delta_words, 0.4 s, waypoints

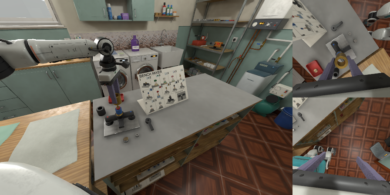R 391 123 -9, 0 100 0, 92 0 -38, 128. L -165 336 424, 0 100 -1, -10 -1 -100, 48. Base. Head 22 38. Camera 554, 0 62 79, 100 0 0

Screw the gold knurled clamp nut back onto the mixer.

R right 0 L left 8 down 42 away 14 ccw 2 close 11 B500500500 E499500
